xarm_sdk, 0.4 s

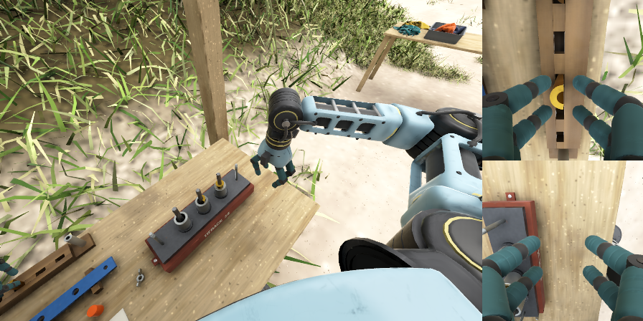R 374 -218 250, 0 0 -100, -91 -42 0, 44, tips 19 -30 131, 19 31 131, -19 31 131, -19 -30 131. L 412 576 73, 0 0 -100, 91 42 0, 21, tips 19 18 131, 19 -19 131, -19 -19 131, -19 19 131. Base. Camera 125 -27 677, 59 -23 -77, -36 -93 0
right.set_servo_cartesian([373.8, -218.3, 250.2, -180.0, -0.1, -64.9])
right.set_gripper_position(338)
right.move_thumb(18.8, -30.1, 131.0)
right.move_index(18.6, 30.5, 131.3)
right.move_middle(-18.6, 30.7, 131.1)
right.move_ring(-18.6, -30.4, 130.7)
left.set_servo_cartesian([411.8, 575.6, 73.3, -179.9, -0.2, 114.8])
left.set_gripper_position(157)
left.move_thumb(18.8, 17.6, 130.9)
left.move_index(18.6, -19.2, 130.8)
left.move_middle(-18.6, -19.3, 130.7)
left.move_ring(-18.6, 19.1, 130.8)
base.move(0.0, 0.0, 0.0)

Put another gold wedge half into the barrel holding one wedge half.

right.set_servo_cartesian([373.4, -218.4, 250.3, -179.9, -0.1, -64.9])
right.set_gripper_position(336)
right.move_thumb(18.8, -29.9, 131.0)
right.move_index(18.6, 30.4, 131.3)
right.move_middle(-18.6, 31.6, 131.1)
right.move_ring(-18.6, -30.9, 130.6)
left.set_servo_cartesian([412.0, 575.5, 69.2, -179.9, 0.1, 114.3])
left.set_gripper_position(55)
left.move_thumb(18.8, 9.5, 130.9)
left.move_index(18.6, -13.0, 130.8)
left.move_middle(-18.6, -13.1, 130.7)
left.move_ring(-18.6, 12.9, 130.8)
